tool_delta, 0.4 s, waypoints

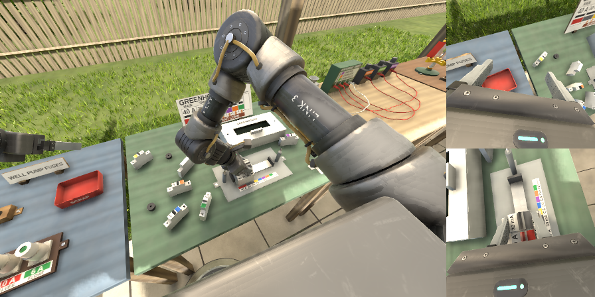R 90 525 371, 59 76 27, 41 0 -91, 44. L -482 347 320, 9 77 63, 99 0 -14, 110. Base. Head -20 49. Camera 1452, 0 75 66, 100 0 0

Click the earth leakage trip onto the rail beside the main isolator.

R500500500500500501510 L500499499 B500500500
